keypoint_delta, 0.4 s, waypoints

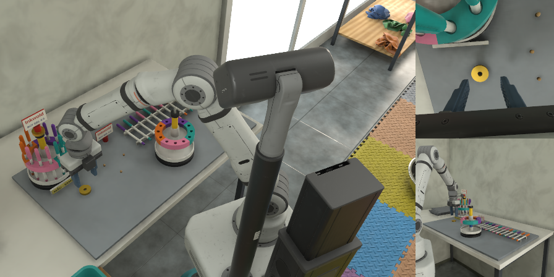R -310 961 777, -3 100 2, 64 0 77, 51. Base. Camera 1033, 4 70 71, 100 -6 0

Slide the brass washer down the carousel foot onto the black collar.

R489514498506499492506500492 B500500500
